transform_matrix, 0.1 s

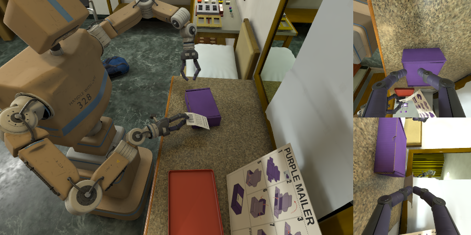R 513 3 133, 76 64 -12, 13 4 99, 0, tips 0 -6 145, 0 7 146. L 494 306 126, 15 -47 -87, 95 31 0, 22, tips 0 20 146, 0 -19 146. Base. Camera 571 -566 785, -12 65 -75, 99 17 0
right matrix: -0.643 0.128 0.755 0.513 0.764 0.041 0.643 0.003 0.051 0.991 -0.124 0.133; gripper: 0.000; thumb: 0.000 -0.006 0.145; index: 0.000 0.007 0.146
left matrix: -0.274 0.950 0.153 0.494 0.825 0.314 -0.470 0.306 -0.495 -0.002 -0.869 0.126; gripper: 0.022; thumb: 0.000 0.020 0.146; index: 0.000 -0.019 0.146
base: 0.000 0.000 0.000

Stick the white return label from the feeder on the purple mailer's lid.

right matrix: -0.655 0.147 0.741 0.521 0.753 0.050 0.656 0.063 0.059 0.988 -0.144 0.131; thumb: 0.000 0.002 0.141; index: 0.000 -0.004 0.141
left matrix: -0.274 0.950 0.153 0.494 0.825 0.313 -0.470 0.306 -0.494 -0.003 -0.869 0.126
